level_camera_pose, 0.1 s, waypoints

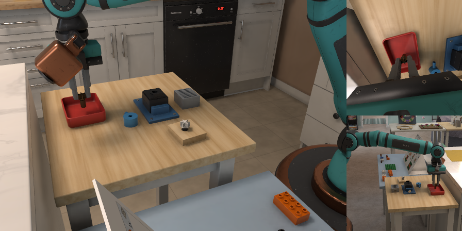R -222 318 674, 0 100 0, 92 0 40, 18. Camera 378, 0 49 87, 100 -1 0
R444580419500600500592500540018

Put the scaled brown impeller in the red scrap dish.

R444584419500600500592500540000
